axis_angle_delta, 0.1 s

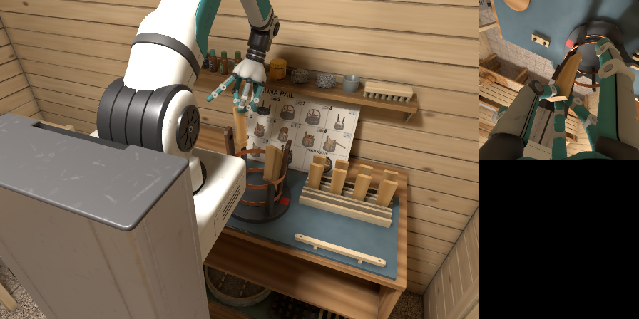R 581 77 332, -41 15 -90, -53 -84 10, 7, tips 0 -12 146, 89 -29 145, 6 10 146, -6 9 146, -100 -33 140. Base. Camera -260 -273 819, 73 31 -61, 38 -92 -1

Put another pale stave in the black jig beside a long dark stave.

position: -0.1 0.0 -2.6; rotation: -0.38 0.87 0.33 1.4; gripper: 1.5; thumb: 0.0 2.8 -2.2; index: 0.0 0.0 0.0; middle: -1.3 -2.2 -1.8; ring: 1.3 -2.5 -2.0; little: 0.0 0.0 0.0
base: 0.0 0.0 0.0
